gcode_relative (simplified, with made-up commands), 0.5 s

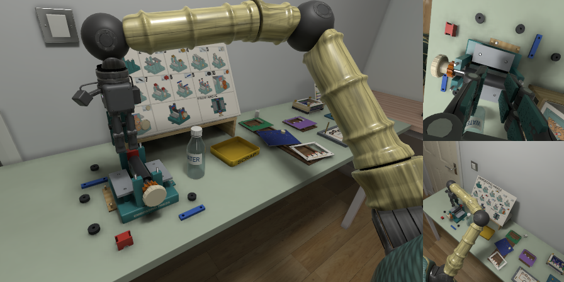R 738 -180 184, 0 0 -100, 78 -63 0, 30. Base. Camera 395 201 458, 25 -83 -49, -95 -31 5

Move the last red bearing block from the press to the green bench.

G91 G1 X27.8 Y-50.4 Z-44.8
